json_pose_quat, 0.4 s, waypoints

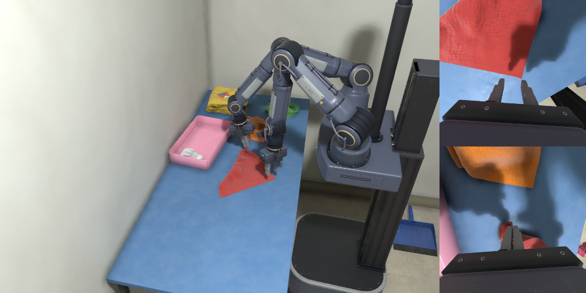R 504 -54 42, -24 0 -97, -97 0 24, 2. L 352 121 56, 2 3 -100, -68 -73 -3, 36. Base. Camera 184 1401 1159, 24 -76 -60, -96 -28 -3
{"right": {"position": [0.504, -0.054, 0.042], "rotation": [0.086, 0.701, -0.703, -0.088], "gripper": 0.002}, "left": {"position": [0.352, 0.121, 0.056], "rotation": [0.015, -0.931, 0.365, -0.004], "gripper": 0.036}, "base": [0.000, 0.000, 0.000]}

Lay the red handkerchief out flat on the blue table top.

{"right": {"rotation": [0.087, 0.701, -0.703, -0.088], "gripper": 0.000}, "left": {"position": [0.343, 0.101, 0.034], "rotation": [0.015, -0.912, 0.410, -0.004]}}
